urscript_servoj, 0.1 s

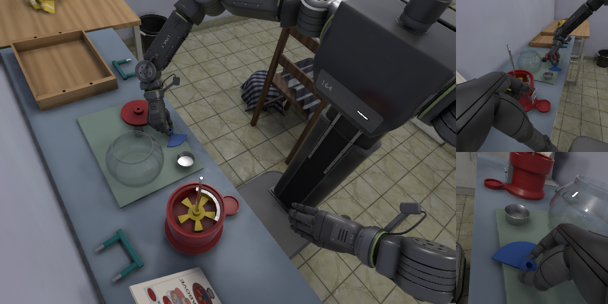R joints 74 65 -120 74 -22 47 102, 426 -347 809, -31 27 -91, 65 76 1, 8, tips 13 23 104, 13 52 105, 6 37 53, -8 36 47, -18 35 43. L joints 100 77 -110 125 127 -46 -10, 364 162 1041, -43 -38 -82, -65 76 0, 81, tips 13 10 103, 18 -89 104, 3 -90 105, -11 -90 102, -24 -88 86. Torso joints 764. Base. Camera 704 176 1528, -45 -39 -80, -80 59 16
servoj([1.2909, 1.1313, -2.0951, 1.2907, -0.3793, 0.8218, 1.7754]) # right
rq_move(228) # right
set_thumb([0.013, 0.023, 0.104]) # right
set_index([0.013, 0.052, 0.105]) # right
set_middle([0.006, 0.037, 0.053]) # right
set_ring([-0.008, 0.036, 0.047]) # right
set_little([-0.018, 0.035, 0.043]) # right
servoj([1.7482, 1.3355, -1.9253, 2.1737, 2.2165, -0.7969, -0.1674]) # left
rq_move(0) # left
set_thumb([0.013, 0.010, 0.103]) # left
set_index([0.018, -0.089, 0.104]) # left
set_middle([0.003, -0.090, 0.105]) # left
set_ring([-0.011, -0.090, 0.102]) # left
set_little([-0.024, -0.088, 0.086]) # left
set_torso([0.764])
set_base([0.000, 0.000, 0.0000])

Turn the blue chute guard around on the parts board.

servoj([1.2911, 1.1310, -2.0955, 1.2913, -0.3793, 0.8197, 1.7774]) # right
rq_move(255) # right
set_thumb([0.015, 0.031, 0.103]) # right
set_index([0.013, 0.044, 0.103]) # right
set_ring([-0.009, 0.037, 0.047]) # right
servoj([1.7478, 1.3348, -1.9253, 2.1725, 2.2174, -0.7971, -0.1683]) # left
set_base([0.000, 0.000, -0.0001])
